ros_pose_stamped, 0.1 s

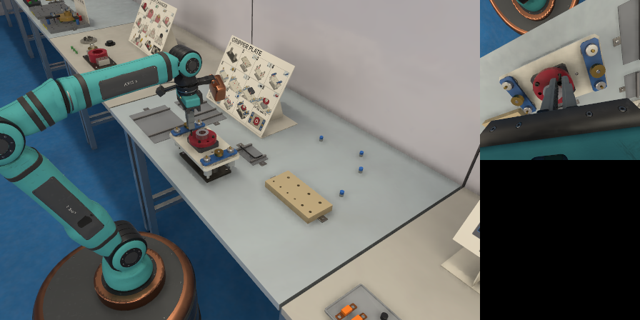R 369 98 1010, 0 0 -100, -4 100 0, 9. Base. Camera 110 -1021 1700, 29 75 -59, 93 -37 -1
pose: {position: {x: 0.3687, y: 0.0977, z: 1.0104}, orientation: {x: -0.021, y: 1.000, z: 0.001, w: 0.000}}
gripper: {position: 0.0089}
base: {forward: 0.0000, left: 0.0000, turn_left: 0.000}

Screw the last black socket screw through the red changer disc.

pose: {position: {x: 0.3686, y: 0.0980, z: 1.0026}, orientation: {x: -0.021, y: 1.000, z: 0.001, w: 0.000}}
gripper: {position: 0.0044}
base: {forward: 0.0000, left: 0.0001, turn_left: 0.000}
